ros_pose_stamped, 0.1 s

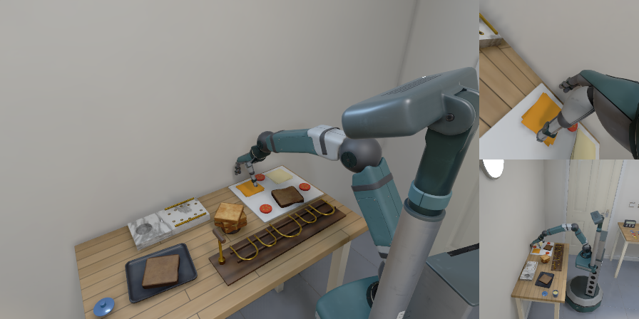R 646 249 68, 2 -2 -100, 92 40 1, 96, tips 15 -11 123, 21 105 124, 4 105 125. Camera -306 504 731, 84 -20 -50, -26 -96 -4
pose: {position: {x: 0.6458, y: 0.2489, z: 0.0684}, orientation: {x: 0.548, y: 0.836, z: -0.001, w: 0.014}}
gripper: {position: 0.0960}
thumb: {thumb_x: 0.0155, thumb_y: -0.0111, thumb_z: 0.1234}
index: {index_x: 0.0211, index_y: 0.1049, index_z: 0.1245}
middle: {middle_x: 0.0038, middle_y: 0.1049, middle_z: 0.1250}

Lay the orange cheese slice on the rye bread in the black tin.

pose: {position: {x: 0.6515, y: 0.2335, z: 0.0632}, orientation: {x: 0.558, y: 0.830, z: -0.001, w: 0.014}}
thumb: {thumb_x: 0.0154, thumb_y: -0.0112, thumb_z: 0.1236}
index: {index_x: 0.0210, index_y: 0.1049, index_z: 0.1248}
middle: {middle_x: 0.0039, middle_y: 0.1051, middle_z: 0.1250}
